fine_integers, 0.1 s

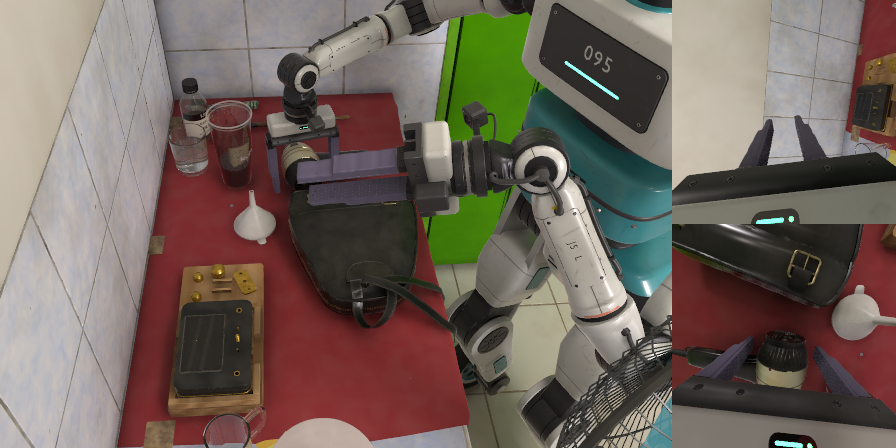R 362 -452 32, 0 5 -100, 97 -23 -2, 112. L 559 -26 447, 80 -56 -23, -34 -10 -93, 40. Base. Camera 827 500 982, -35 -61 -72, -87 49 1
36202,-45153,3197,-24306,-19200,-483,11219,55855,-2559,44659,-12706,17797,-16252,3996,0,0,0

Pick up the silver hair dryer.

36200,-45153,3197,-24316,-19202,-501,7221,55853,-2560,44668,-12704,17796,-16253,3996,3,1,0
